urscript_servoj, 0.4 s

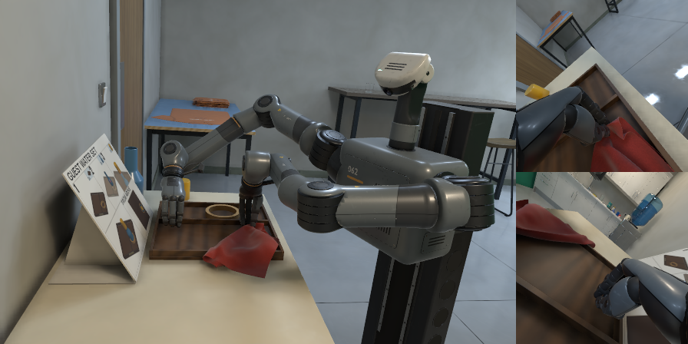R joints 91 104 -128 89 -12 60 68, 474 -411 37, 6 16 -99, 34 92 17, 0, tips 16 42 122, 24 52 125, 6 51 125, -13 52 121. L joints 90 -8 -75 88 83 -62 1, 253 -336 36, 6 17 -98, 35 92 18, 0, tips 16 -38 124, 24 -50 125, 6 -49 125, -13 -48 121. Torso joints 528. Base. Camera 850 666 543, -49 -82 -28, -87 49 9
servoj([1.5848, 1.8078, -2.2256, 1.5590, -0.2104, 1.0407, 1.1868]) # right
rq_move(255) # right
set_thumb([0.016, 0.042, 0.122]) # right
set_index([0.024, 0.052, 0.125]) # right
set_middle([0.006, 0.051, 0.125]) # right
set_ring([-0.013, 0.052, 0.121]) # right
servoj([1.5794, -0.1414, -1.3101, 1.5312, 1.4501, -1.0865, 0.0242]) # left
rq_move(255) # left
set_thumb([0.016, -0.038, 0.124]) # left
set_index([0.024, -0.050, 0.125]) # left
set_middle([0.006, -0.049, 0.125]) # left
set_ring([-0.013, -0.048, 0.121]) # left
set_torso([0.528])
set_base([0.000, 0.000, 0.0000])

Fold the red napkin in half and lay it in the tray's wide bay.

servoj([1.5531, 1.8210, -2.0958, 1.5322, -0.2907, 1.1403, 1.3433]) # right
rq_move(68) # right
set_thumb([0.016, 0.002, 0.123]) # right
set_index([0.027, 0.091, 0.126]) # right
set_middle([0.006, 0.089, 0.125]) # right
set_ring([-0.016, 0.088, 0.122]) # right
servoj([1.7282, -0.0346, -1.2500, 1.5364, 1.7613, -1.0939, -0.0832]) # left
set_thumb([0.023, -0.077, 0.102]) # left
set_index([0.022, -0.026, 0.112]) # left
set_middle([0.006, -0.036, 0.117]) # left
set_ring([-0.012, -0.049, 0.121]) # left
set_base([0.000, 0.000, 0.0003])
